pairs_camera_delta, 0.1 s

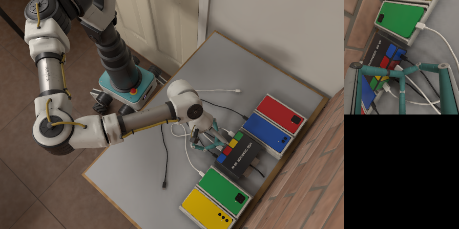R 174 125 960, 49 63 60, -59 -26 77, 0, tips 0 0 162, 7 5 167, -6 6 167. Camera 955, -6 -36 -93

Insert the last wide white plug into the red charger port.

position x=+8 y=+7 z=-4 rotation rx=-0.1 ry=+0.1 rz=+0.0 grip=+16 thumb thumb_x=+0 thumb_y=+10 thumb_z=-7 index index_x=-21 index_y=-13 index_z=-15 middle middle_x=+21 middle_y=-14 middle_z=-15
